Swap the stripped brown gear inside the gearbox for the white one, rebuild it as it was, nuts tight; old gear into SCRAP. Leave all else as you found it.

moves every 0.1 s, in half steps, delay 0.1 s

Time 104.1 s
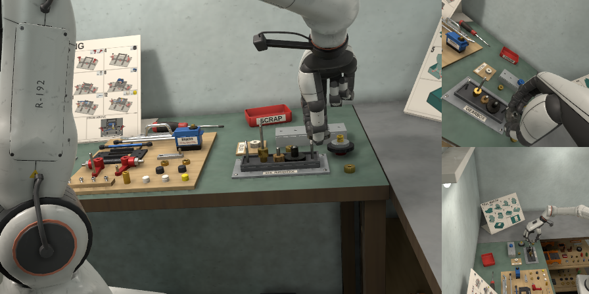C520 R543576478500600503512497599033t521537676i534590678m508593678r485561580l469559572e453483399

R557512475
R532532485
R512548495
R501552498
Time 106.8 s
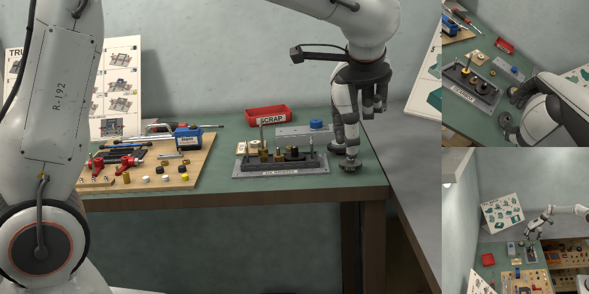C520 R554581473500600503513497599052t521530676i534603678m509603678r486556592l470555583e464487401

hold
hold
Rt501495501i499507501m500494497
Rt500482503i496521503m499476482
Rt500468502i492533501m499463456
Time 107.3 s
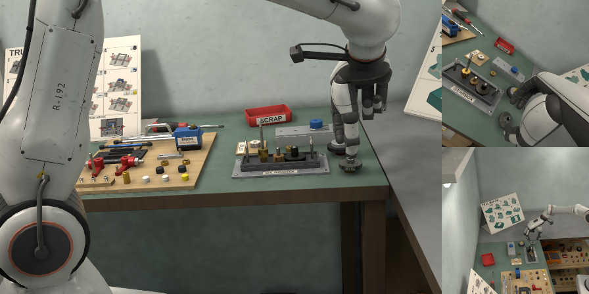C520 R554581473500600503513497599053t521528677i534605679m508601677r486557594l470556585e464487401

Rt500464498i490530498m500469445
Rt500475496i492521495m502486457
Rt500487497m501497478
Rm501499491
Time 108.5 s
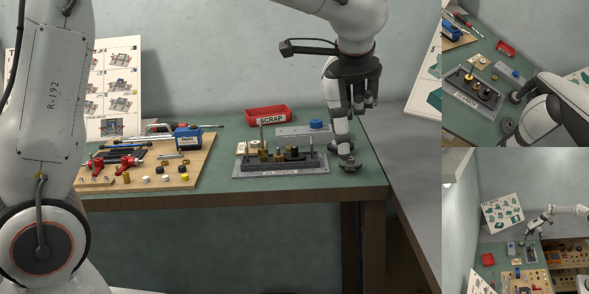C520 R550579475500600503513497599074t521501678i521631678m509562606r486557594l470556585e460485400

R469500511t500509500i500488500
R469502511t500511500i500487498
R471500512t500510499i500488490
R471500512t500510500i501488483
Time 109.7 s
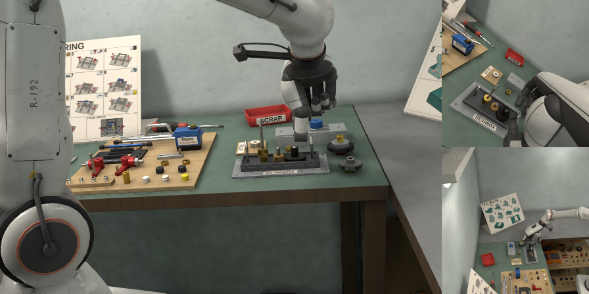C520 R531580483500600502513497599019t524536655i525592657m509562605r486557594l470556585e448482398

R471502512t499498499i500496498m500500498r500500499l501500498
R471502512t501504499i500499500m500500501r500500501l501500500
R475508510t501506498i500497499m500500499r500500499l500500499
R478516509t501503500i500501501m500500501r500500501l500500501
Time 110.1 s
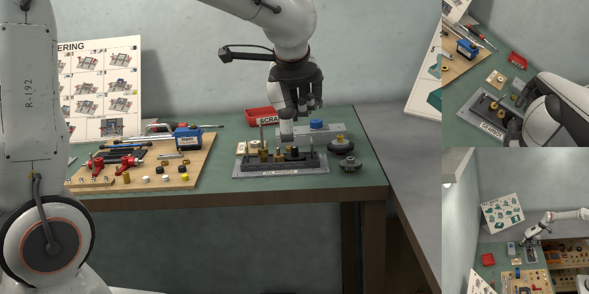C520 R525580486500600502513498599016t524538655i525590656m509562604r486557593l470556584e445482397

R484524505t500501500
R492526503
R497528501
R498530499
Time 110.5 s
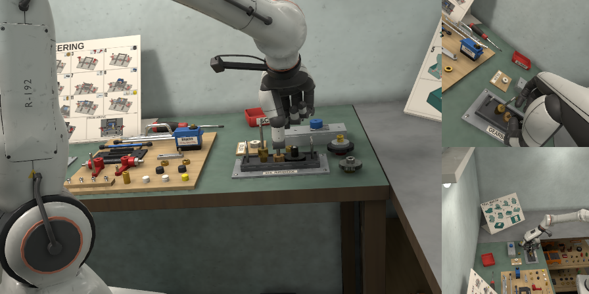C520 R521585488500600503513497599013t524542654i525591657m509562605r486557594l470556585e445482397

R499528497
R499526497
R498516499
hold
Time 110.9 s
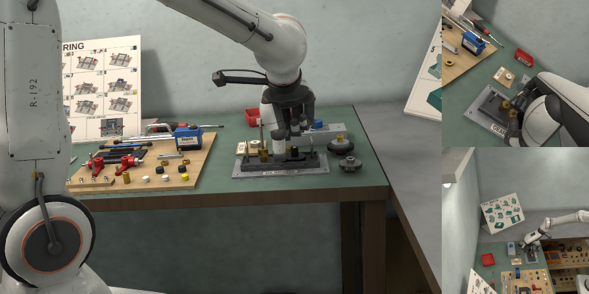C520 R521592488500600503513497599013t524542654i525591657m509562605r486557594l470556585e447482399

hold
hold
Rt500503500i500497500
Rt500505500i500495500
Ri500494500
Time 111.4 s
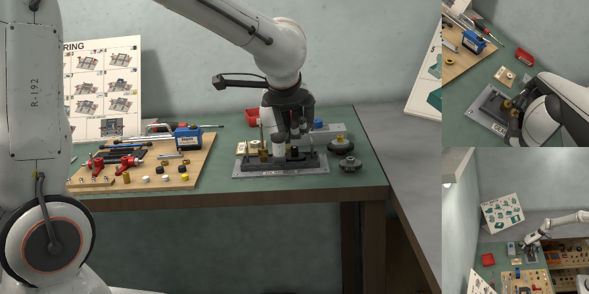C520 R521592488500600503513497599011t524543654i525590657m509562605r486557594l470556585e447482399

Rt500503500i501494499
Rt500502500i501494499
Rt500502500i501495500
Rt500499500i500499500
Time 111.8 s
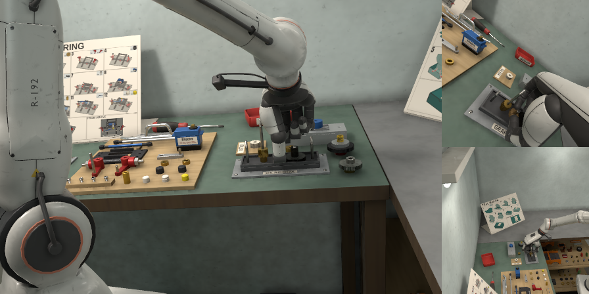C520 R521592488500600503513497599004t524547655i526583657m509561605r486557594l470556585e447482399

Rt500502498i500497498m500500498r500501498l500500498
Rt501505497i501495496m500499495r500500496l501500496
Rt501506497i501493496r500500496l501501496
Rt501508498i501492497m500500495r500500496l501501496
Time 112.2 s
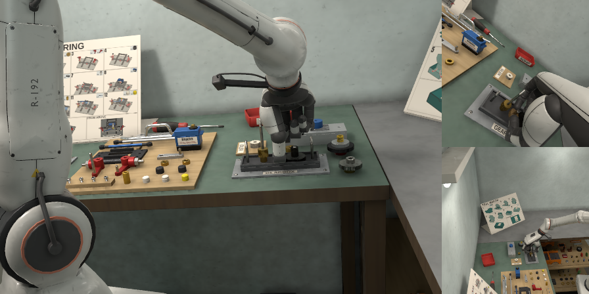C520 R521592488500600503513497599004t524547654i526583656m509561601r486557591l470556582e447482399

Rm500500495r500500496l501501496
Rt501508497m500500496r500500496
Rm500500496r500501496l500501497
Rm500500496r499501496l500501497
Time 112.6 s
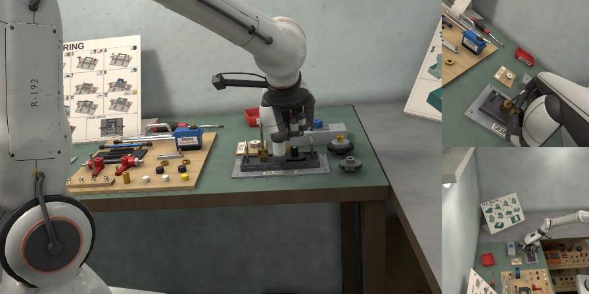C520 R521592488500600503513497599004t524547655i525583657m509561596r486557586l470557577e447482399

R501498498m500500496r499501496l500501497
R501488498m500501497r499501497l500501497
R499474497
R498456499m500502498r500502498l500501498
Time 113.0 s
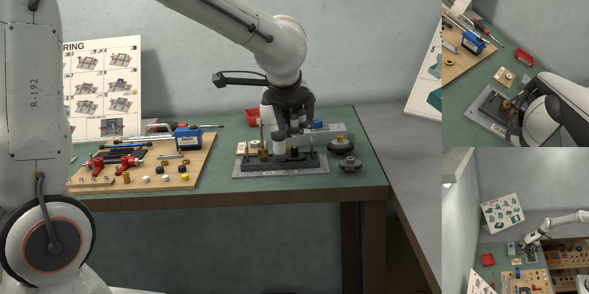C520 R521591488500600503513497599004t525547655i525583657m509562591r486558581l469559573e447482399

R498444499
R501438498
R500440500t500507497m500501499r499502499
R499440502
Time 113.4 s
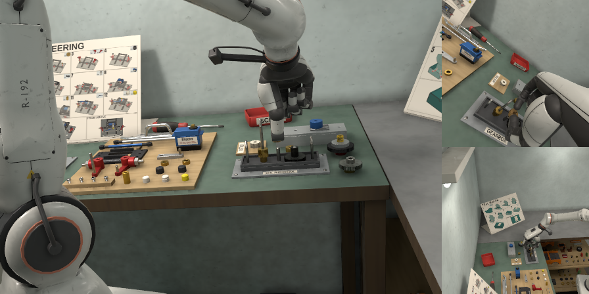C520 R521579488500600503513497599005t525547655i525583657m509563589r486560580l469559572e443481396

R499444506500502500500
R502464523500508500500
R502486544500514500500
R502506571500522500500
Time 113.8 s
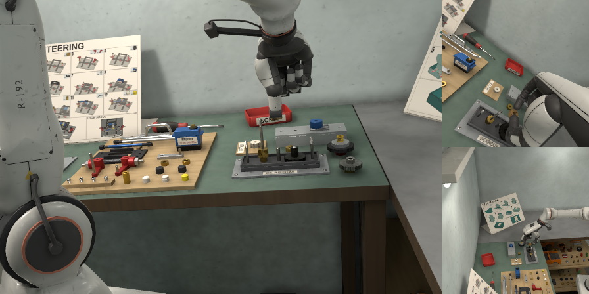C520 R522569491501600503517497599005t524547655i525583657m509564589r485561579l469560572e441481395

R503514591500530500500
R501520604500534500500
R503520605502532496500
R503520605504532497500
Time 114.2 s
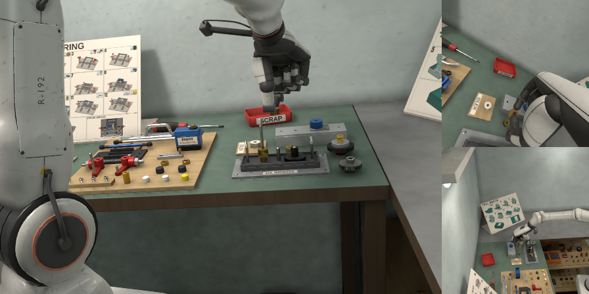C520 R522573511500600501538499592005t524547655i525583657m509564589r485561579l469560572e446483402

R503518600504532497500
R502518602502534496500
R500518606502534496500
R503520609504534497500
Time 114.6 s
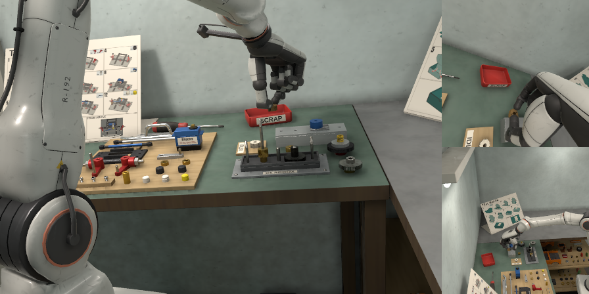C520 R523577534500600500560500580005t524547655i525583657m509564589r485561579l469560572e452487417

R504522612505536496500
R504522615502538496500
R503520605502534496500
R505518592502530496500
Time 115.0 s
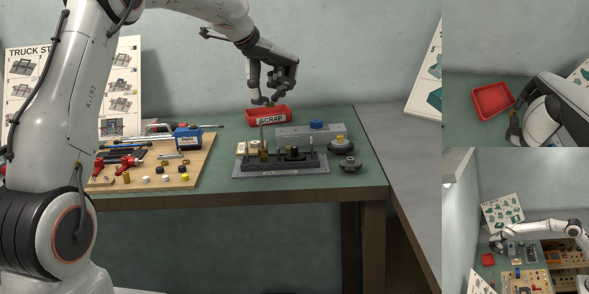C520 R524582558501600500580499560005t524547655i525583657m509564589r485561579l469560572e457499438

R502514571502524496500
R502510548502516496500
R502502523
R499500506503502499500
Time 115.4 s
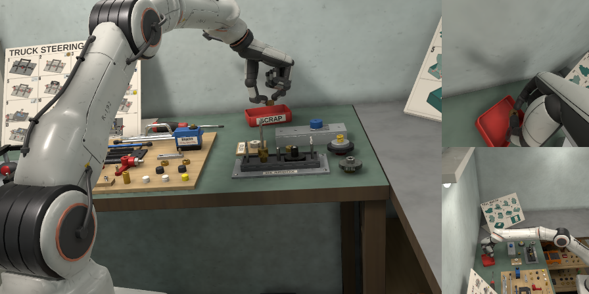C520 R525585572502600500588498547005t524547655i525583657m509564589r485561579l469560572e459515454

hold
R501498498
R501500498
R496516498
R492534498
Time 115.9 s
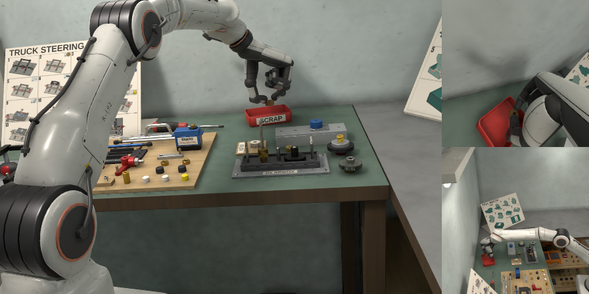C520 R525585573502600501588497547005t524547655i525583657m509564589r485561579l469560572e459516455

R492538498
R496528498
R499514497
R501504498
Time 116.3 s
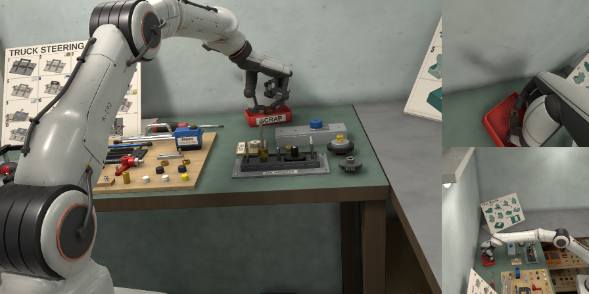C520 R523593573502600501588497547005t524547655i525583657m509564589r485561579l469560572e459516456

hold
hold
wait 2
R500496496
hold
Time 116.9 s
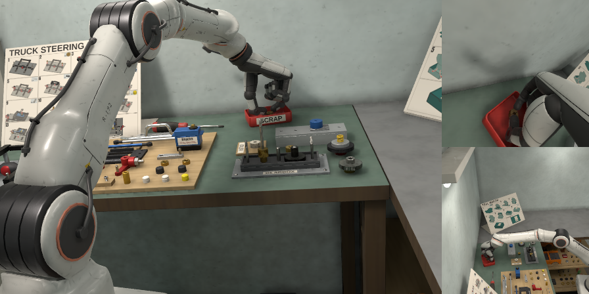C520 R524593573502600501588497547005t524547655i525583657m509564589r485561579l469560572e459516456

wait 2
Rt501506498i501494497
Rt500502499i500498499
Rt500499500i500501500
Rt500498500i500502500
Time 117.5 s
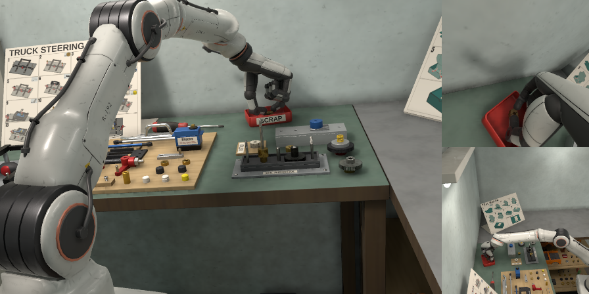C520 R524593573502600501588497547005t524547655i525583657m509564589r485561579l469560572e459516455

Rt500497500i500503500
Ri499505500m500498507r500499502l500499502
Rt501500500m500499508r500497509l501497508
Rm500500508r500498506l501498505
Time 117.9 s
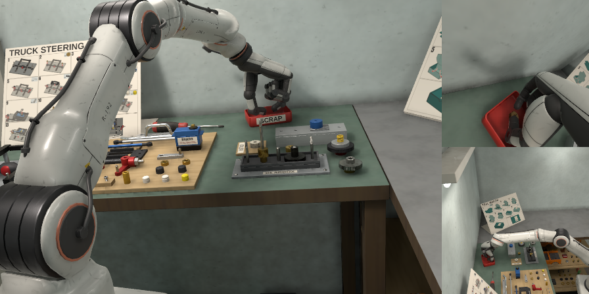C520 R524593573502600501588497547009t524544655i525585657m509564589r485561579l469559572e459516455

R499494497t500501500i500500499m500500508r501496506l501498507
R499476497m500499507r501498505l501499506
R499458493500498500500m500499505r500498504
R496458478500490500500m500500503r500500503
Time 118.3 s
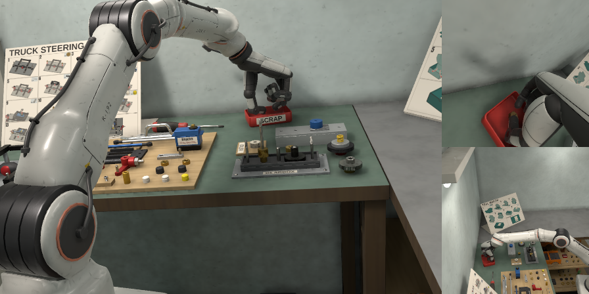C520 R524592572502600501588497547009t524545655i525588657m509562602r486556589l469556582e459516455

R491472460500480500500r500501502l500500501
R487488437500470500500r500501502
R485500420499462502500
R485504411499458502500
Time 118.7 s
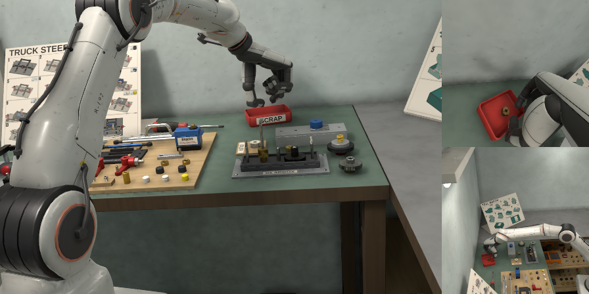C520 R522585564503600501581497559009t524545655i525588656m509562605r486557593l469556584e457505445

R485506411499458502500
R485506414499460502500
R485506423501462503500
R487504428501466503500
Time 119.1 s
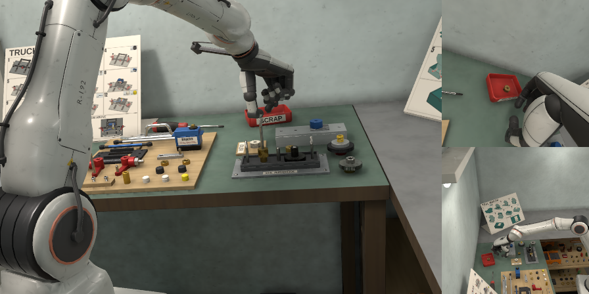C520 R518587546503600502558497581009t524545655i525588656m509562605r486557593l469556584e455492428

R488504431498468504500
R487506428496466503500
R485506427498464504500
R486504430498466504500
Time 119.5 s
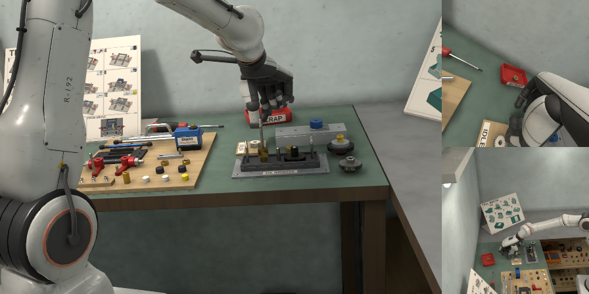C520 R516588531502600502535497594009t524545655i525588656m509562605r486557593l469556584e453487417

R490504441499470502500
R490502457501478503500
R494500477498488504500
hold
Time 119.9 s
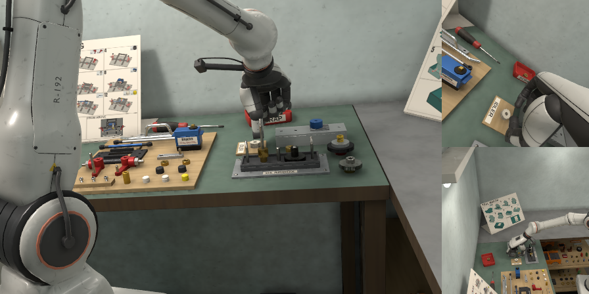C520 R513589518502600503514496599009t524545655i525588656m509562605r486557593l469556584e451485410

R500500500499500502500
hold
hold
R493510505t500497500i499503500
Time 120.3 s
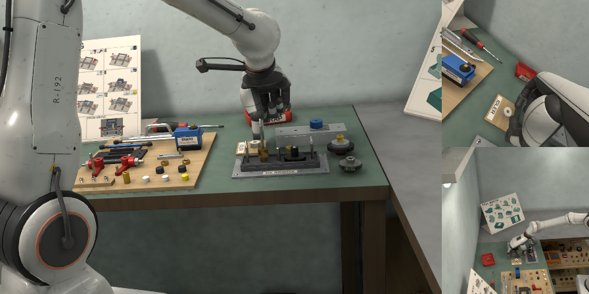C520 R513589517500600503513497599009t524545655i525588656m509562605r486557593l469556584e452485410

R486520511
R489524508i500502500
R495520504
R498522499
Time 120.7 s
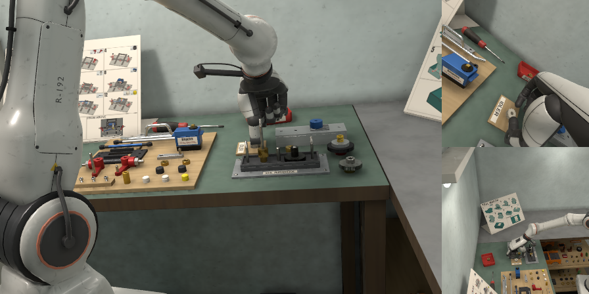C520 R511593519500600502513498599013t524542655i524591657m509562605r486557593l469556584e452486412

R499520497
R499510497
hold
hold
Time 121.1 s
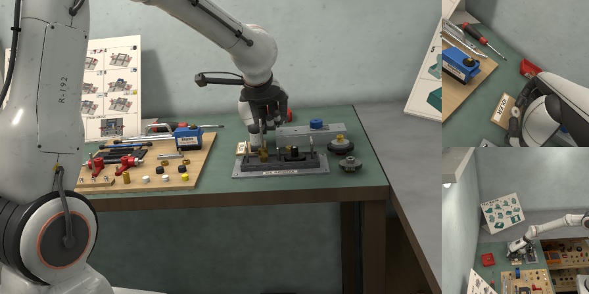C520 R511597519500600503513497599013t524542655i525591656m509562605r486557593l469556584e453486413

Rt500506500i500495500
hold
Ri500495500
Rt500498500i500499500
Rt501500499i501498499r500501499
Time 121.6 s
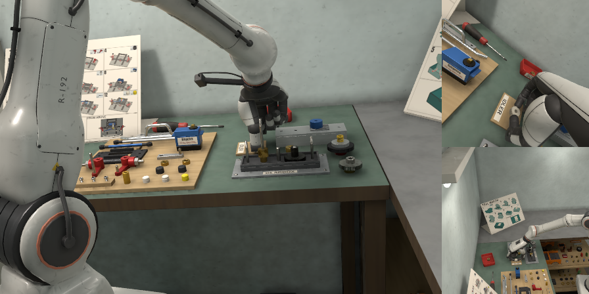C520 R511597519500600503513497599006t524547655i525587656m509562605r486557593l469556584e453486413

Rt501504497i501495497m500500496r500501496l501501496
Rt501508497i501492497r500500496
Rm500500495r500500496l501501496
Rt501508498i501493498m500500495r500500496l501501497
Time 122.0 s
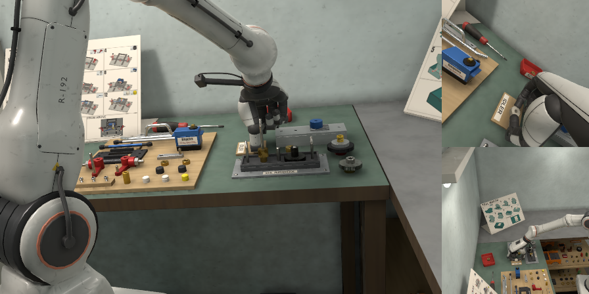C520 R511597519500600503513497599004t525547653i525585655m509562601r486557589l470557581e453486413

Rm500500496r500501496l501501497
Ri501492497m500500496r500501496l500501497
Rm500500496r499501496l500500497
Rm500500496r499501496l500501497
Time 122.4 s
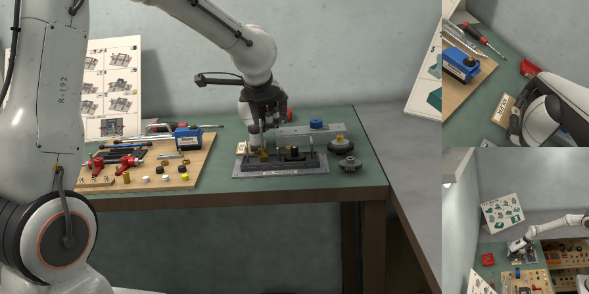C520 R511597519500600503513497599004t525548654i525585656m509562595r486558584l470558576e453486413

R498492499m500500496r499501497l500501497
R498480499
R501464498m500501497r500502498l500500498
R501448498
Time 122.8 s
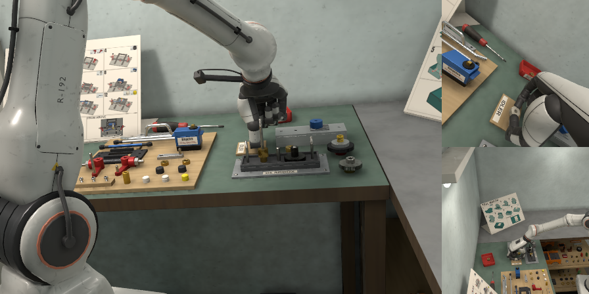C520 R511594519500600503513497599004t525548654i525585656m509562591r486559581l469559573e453486412

R499440497
R498434499
R500438496
R504438488
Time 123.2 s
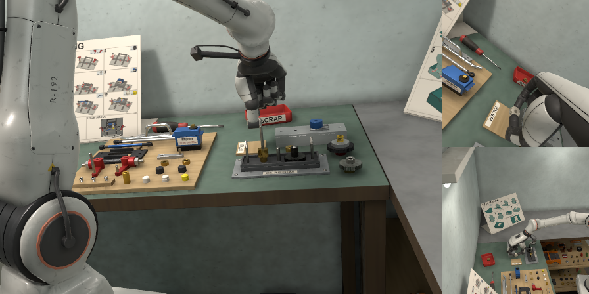C520 R511581519501600503513497599005t525548654i525585656m509563589r486560580l469559572e450484409

R511448465
R522462435
R530472410
R535474397
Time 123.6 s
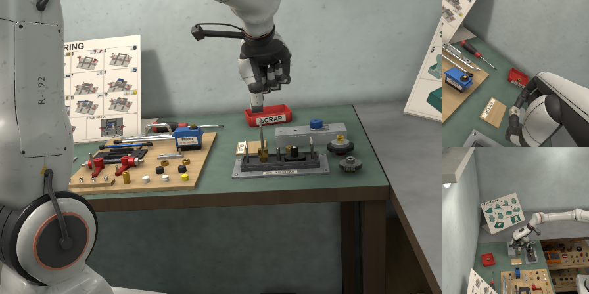C520 R514571509501600503513497599005t525548654i525585656m509563589r486560580l469559572e446483403

R533480400
R526492419
R517514444
R509540469
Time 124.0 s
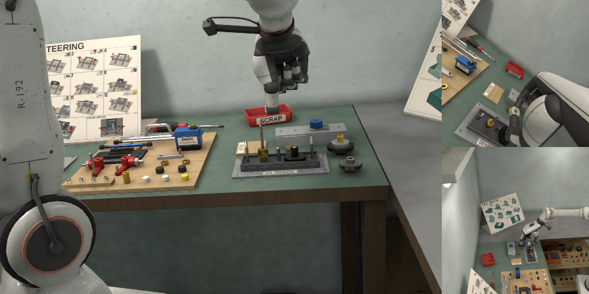C520 R521568490501600504513496599005t525548654i525585656m509563589r486560580l469559572e441481395

R502560487
R499566497
R498558499
R499542497
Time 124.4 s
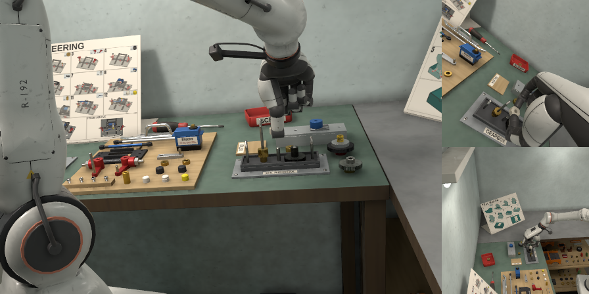C520 R521581488500600503513497599005t525548654i525585656m509563589r486560580l469559572e443481396

R501524498
hold
hold
R498498499500500500500
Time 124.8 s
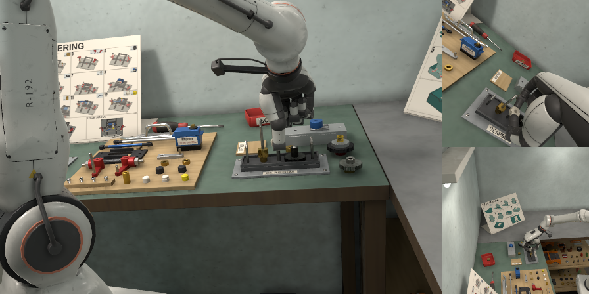C520 R522586487500600503513497599005t525548654i525585656m509563589r486560580l469559572e445482397

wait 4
R499498502
hold
hold
hold
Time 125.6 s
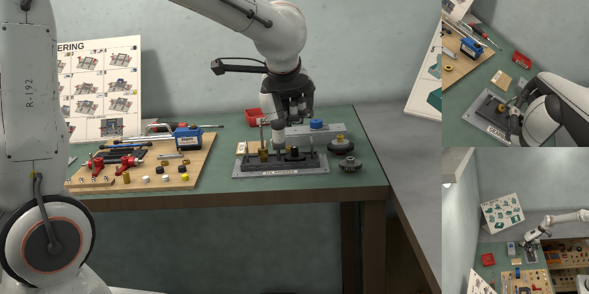C520 R522586488500600503513497599005t525548654i525585656m509563589r486560580l469559572e445482397

R500504496
R502508496
R502510496
R501508498
